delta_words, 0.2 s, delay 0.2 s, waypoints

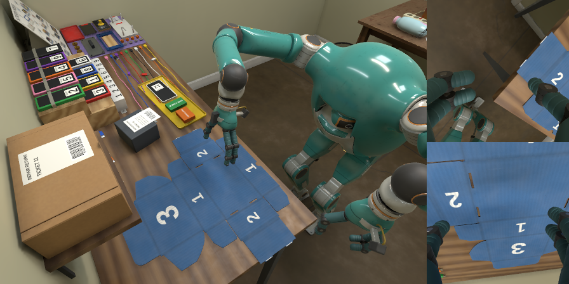R 4 633 540, -19 96 -21, 53 -8 -84, 121, tips 0 -70 146, 12 68 146, -12 68 146. L 286 621 243, -25 97 -2, -92 -23 31, 63, tips 0 46 145, 12 -33 135, -12 -33 135. Base. Camera 739, -1 75 66, 100 2 0

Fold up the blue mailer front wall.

R left 44 down 10 near 1 tipnear 3 tipleft 2 close 2t500498500i500500501m500500501 L left 43 down 5 away 1 ccw 8 tipleft 3 close 13t500491490i500504496m500504496 B500500500
